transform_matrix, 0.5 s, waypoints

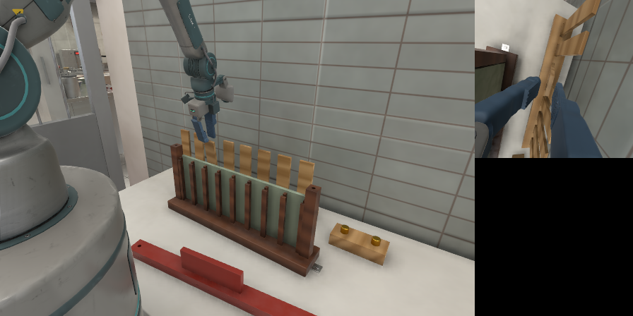R 567 364 223, 20 18 -96, 93 27 24, 25. Base. Camera 102 -425 534, 54 74 -40, 80 -60 0
matrix: -0.303 0.932 0.199 0.567 0.946 0.268 0.184 0.364 0.118 0.244 -0.963 0.223; gripper: 0.025
base: 0.000 0.000 0.000

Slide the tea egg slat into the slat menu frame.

matrix: -0.302 0.932 0.199 0.568 0.946 0.266 0.187 0.368 0.121 0.245 -0.962 0.192; gripper: 0.000
